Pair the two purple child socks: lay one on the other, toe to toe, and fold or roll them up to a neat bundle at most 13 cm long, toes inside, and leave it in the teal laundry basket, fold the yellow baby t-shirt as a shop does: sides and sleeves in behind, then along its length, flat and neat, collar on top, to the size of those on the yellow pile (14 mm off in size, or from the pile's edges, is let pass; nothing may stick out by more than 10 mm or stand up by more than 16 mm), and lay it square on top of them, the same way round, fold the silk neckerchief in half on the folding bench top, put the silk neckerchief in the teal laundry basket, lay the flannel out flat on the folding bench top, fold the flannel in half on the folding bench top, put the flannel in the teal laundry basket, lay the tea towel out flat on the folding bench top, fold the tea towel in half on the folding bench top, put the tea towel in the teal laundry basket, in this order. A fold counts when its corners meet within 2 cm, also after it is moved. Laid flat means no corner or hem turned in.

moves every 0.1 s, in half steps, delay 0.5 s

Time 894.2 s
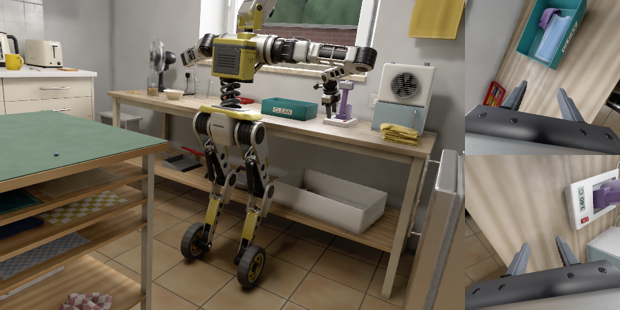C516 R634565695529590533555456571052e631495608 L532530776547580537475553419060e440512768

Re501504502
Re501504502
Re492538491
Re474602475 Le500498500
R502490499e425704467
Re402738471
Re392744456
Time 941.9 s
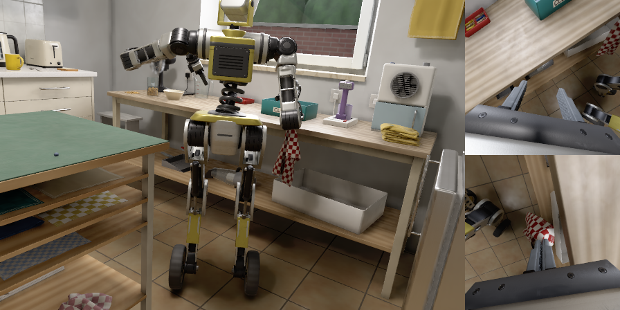C516 R577584687507598518557481580003e566562614 L469540729547579539525531408060e383518673

R440448540505508512500e617454610 L518546472496502480500
R440446538503510513500e577454616 L517552470496500477500
R443450535503512513500e544460604 L518556466496498477500
R449458533503512513500e521468590 L520558465498498476500
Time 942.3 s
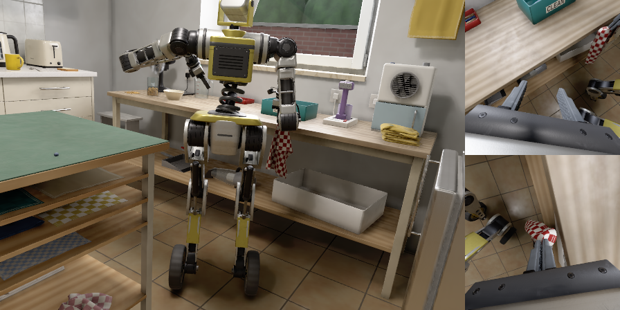C516 R565578696501598521558483579003e579562627 L472545726555576535525525406060e383520669

R452464530503514513500e505476574 L517560465498500476500
R455470528503516513500e494482560 L517560465496500474500
R455472528505522512500e486486554 L516558466496498474500
R455474525505526512500e480488551 L517556465496498477500
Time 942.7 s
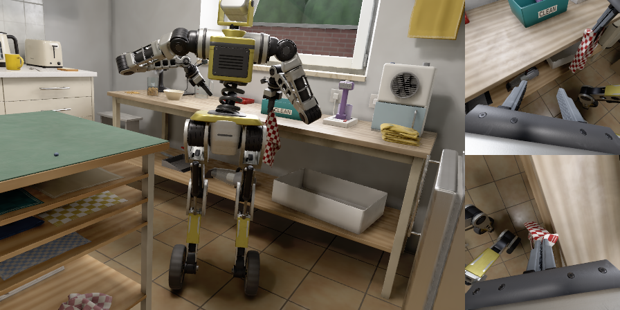C516 R553566704496597524564484575003e597553651 L476556720566568532528518406060e380523661

R457476523506528513500e481490545 L515550469498500479500
R460478521504528515500e481490540 L514546473499500480500
R466482518503528513500e483490535 L509542477500498484500
R470484515503524510500e486488530 L509536479498500488500
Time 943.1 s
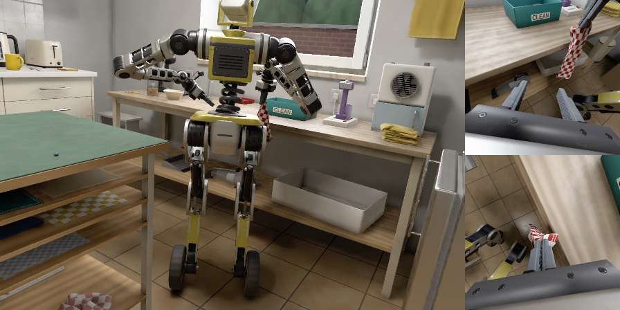C516 R543559711490596528574488567003e596549665 L480569712578555531531510405060e380526653

R478488511504518507500e493490522 L505524485499500490500
R487492509502512506500e497490515 L504514489499500493500
R493496504501506504500e501494507
L500502500
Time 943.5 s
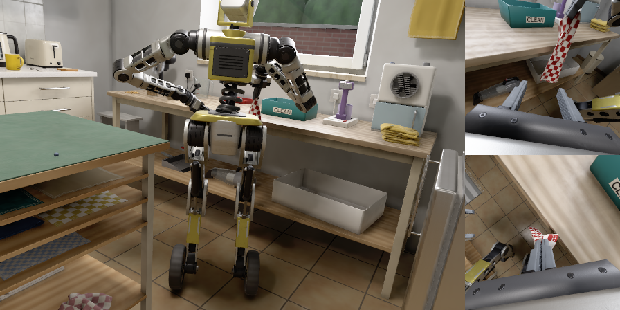C516 R534554716488594533587494549003e592547674 L483579706585543531533503406060e382531649

hold
hold
R500500500500502500500
hold
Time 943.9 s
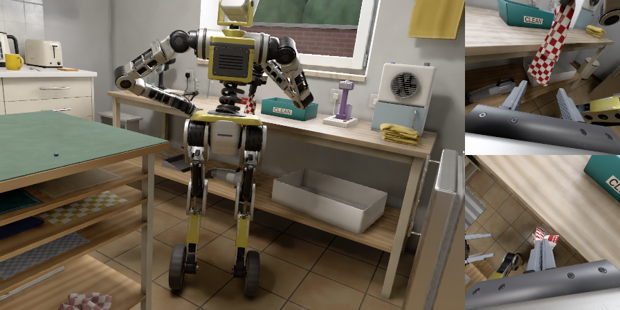C516 R530552718487592537592498538003e591545678 L484584703587538531534500406060e385536644

hold
hold
hold
hold
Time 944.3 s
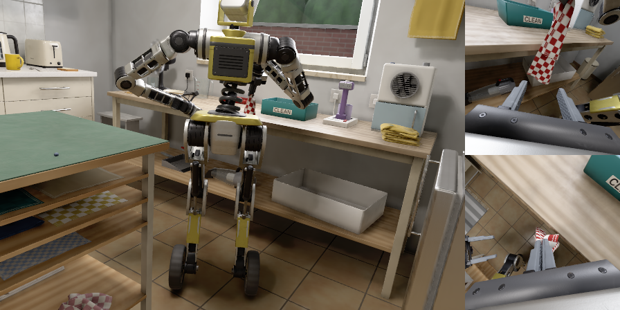C516 R529552718487592537592498538003e591545678 L484584703587538531534500406060e385536644

hold
hold
hold
hold
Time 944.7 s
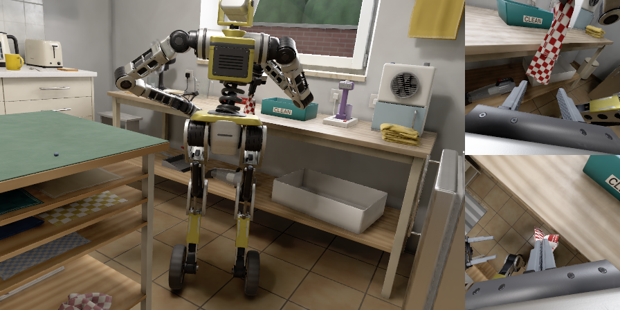C516 R529552718487592537593498537003e591545678 L484584703587538531534500406060e385536644

hold
hold
hold
hold
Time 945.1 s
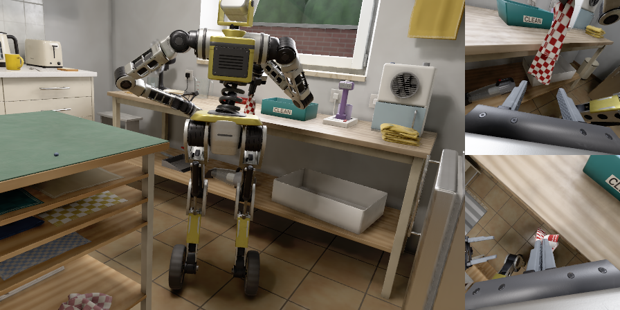C516 R529552718487592537593498537003e591545678 L484584703587538531534500406060e385536644

hold
hold
hold
hold
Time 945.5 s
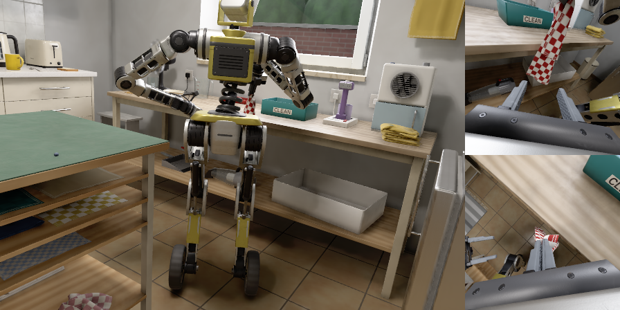C516 R529552718487592537593498537003e591545678 L484584703587538531534500406060e385536644

hold
hold
hold
hold
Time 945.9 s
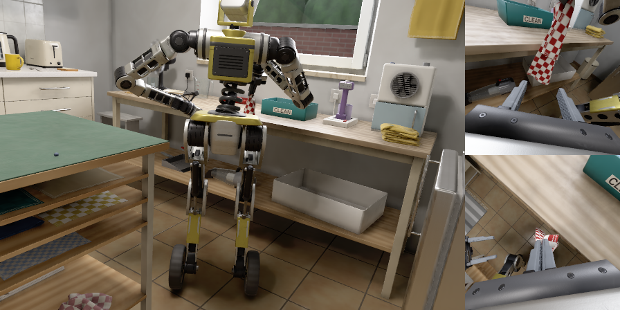C516 R529552718487592537593498537003e591545678 L484584703587538531534500406060e385536644

hold
hold
hold
hold
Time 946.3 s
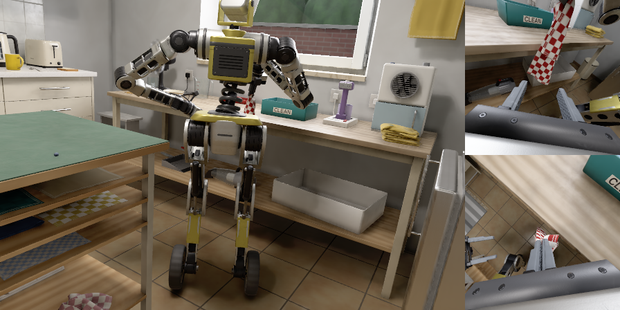C516 R529552718487592537593498537003e591545678 L484584703587538531534500406060e385536644

hold
hold
hold
hold
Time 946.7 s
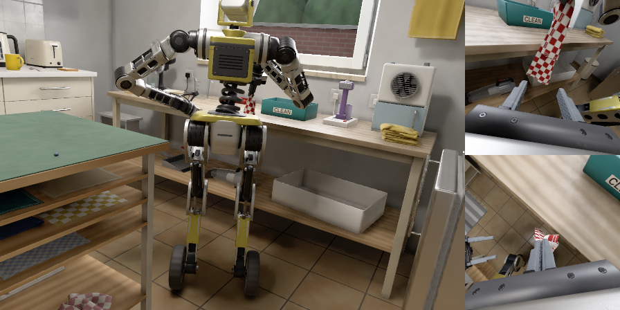C516 R529552718487592537593498537003e591545678 L484584703587538531534500406060e385536644

hold
hold
hold
hold
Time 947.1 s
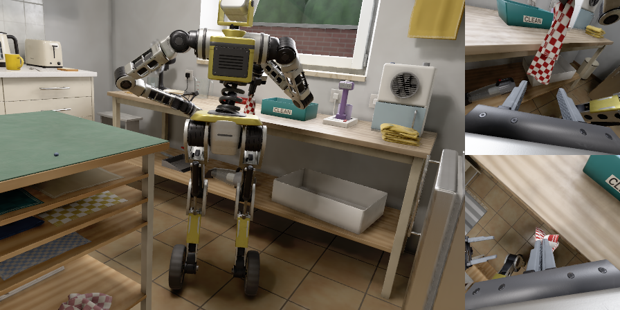C516 R529552718487592537593498537003e591545678 L484584703587538531534500406060e385536644

hold
hold
hold
hold
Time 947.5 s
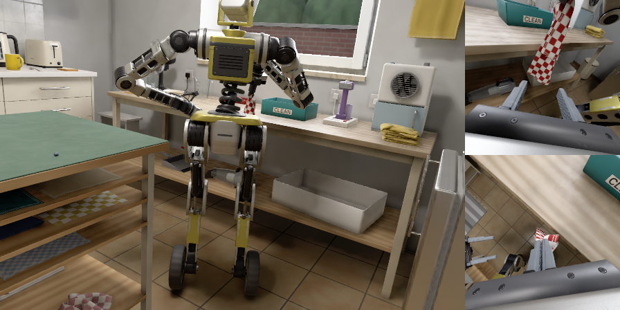C516 R529552718487592537593498537003e591545678 L484584703587538531534500406060e385536644

R500500500499494498500 L503498500
R500500500499488498500e518484506 L506498500500502500500
R501500502499482498500e529472509 L507498502500504500500
R501500502497478497500e533466511 L507498502500504500497
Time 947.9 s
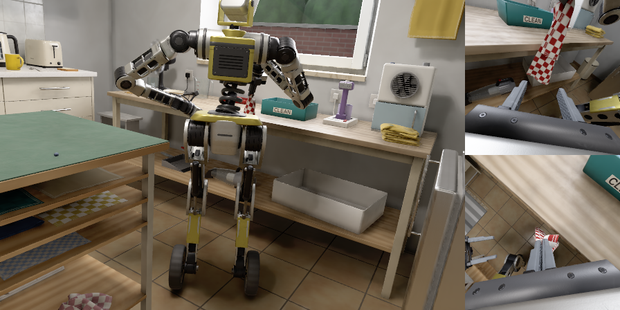C516 R529552718487592537593498537003e591545678 L484584703587538531534500406060e385536644

R500500500499476496500e532464510 L508496501500504500500
R499498498499474496500e535462510 L510494502500506500500
R502500499499470498500e531462505 L511494504500506500500
R500500500499468498500e529464504 L511494504500504500500
